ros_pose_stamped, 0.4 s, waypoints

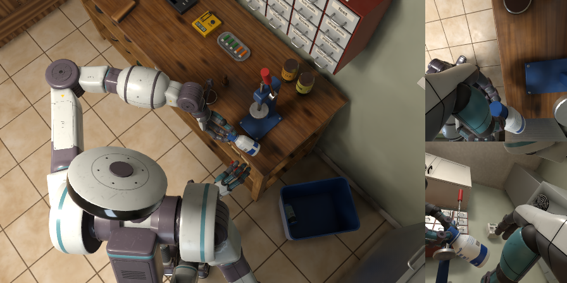R 350 -296 851, 77 -63 12, -39 -31 87, 90, tips 22 2 153, 30 113 155, 6 113 155. L 459 -253 928, -37 -83 -43, -2 -45 89, 28, tips 22 -33 153, 30 -83 154, 6 -80 154. Camera -45 -301 2307, 32 8 -94, 6 -100 -6
right_pose: {position: {x: 0.3502, y: -0.2964, z: 0.8510}, orientation: {x: 0.651, y: 0.126, z: 0.480, w: 0.575}}
right_gripper: {position: 0.0904}
right_thumb: {thumb_x: 0.0215, thumb_y: 0.0023, thumb_z: 0.1533}
right_index: {index_x: 0.0301, index_y: 0.1132, index_z: 0.1547}
right_middle: {middle_x: 0.0058, middle_y: 0.1131, middle_z: 0.1546}
left_pose: {position: {x: 0.4588, y: -0.2531, z: 0.9278}, orientation: {x: 0.838, y: -0.106, z: -0.154, w: 0.513}}
left_gripper: {position: 0.0283}
left_thumb: {thumb_x: 0.0221, thumb_y: -0.0328, thumb_z: 0.1531}
left_index: {index_x: 0.0301, index_y: -0.0826, index_z: 0.1542}
left_middle: {middle_x: 0.0063, middle_y: -0.0803, middle_z: 0.1544}

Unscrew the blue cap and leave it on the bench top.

right_pose: {position: {x: 0.3628, y: -0.2792, z: 0.8699}, orientation: {x: 0.612, y: 0.127, z: 0.499, w: 0.600}}
right_gripper: {position: 0.0906}
right_thumb: {thumb_x: 0.0216, thumb_y: 0.0024, thumb_z: 0.1533}
right_index: {index_x: 0.0301, index_y: 0.1136, index_z: 0.1547}
right_middle: {middle_x: 0.0058, middle_y: 0.1129, middle_z: 0.1546}
left_pose: {position: {x: 0.4585, y: -0.2531, z: 0.9276}, orientation: {x: 0.838, y: -0.106, z: -0.155, w: 0.513}}
left_gripper: {position: 0.0132}
left_thumb: {thumb_x: 0.0234, thumb_y: -0.0476, thumb_z: 0.1493}
left_index: {index_x: 0.0297, index_y: -0.0735, index_z: 0.1524}
left_middle: {middle_x: 0.0068, middle_y: -0.0742, middle_z: 0.1522}
